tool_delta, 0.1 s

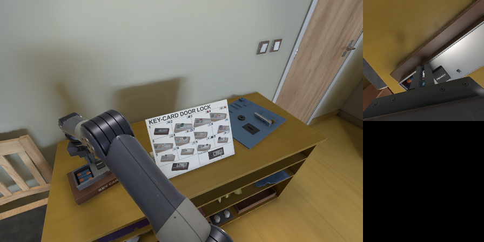R -413 644 494, 0 100 0, 96 0 28, 8. Base. Camera 734, 0 64 77, 100 0 0

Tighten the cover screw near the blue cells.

R498503501500499555498 B500500500
